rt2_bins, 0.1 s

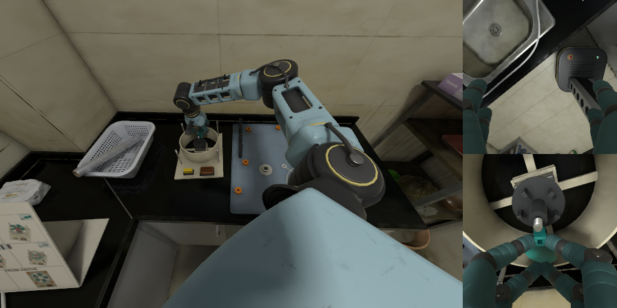R 573 -367 97, 15 -26 -95, 87 50 0, 6, tips 18 -11 129, 19 11 130, -19 6 131, -19 -3 131. L 231 392 330, 0 0 -100, 0 -100 0, 112, tips 19 66 131, 19 -66 131, -19 -66 131, -19 66 131. Base. Head -48 51. Camera 103 -56 599, 42 -46 -78, -74 -67 0

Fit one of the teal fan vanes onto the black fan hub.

0 128 128 128 128 128 128 255 128 128 128 128 128 127 128 128 128 128 128 128 128 128 128 128 128 128 0 128 128 128 128 128 128 128 128 128 128 128 128 128 128 128 128 128
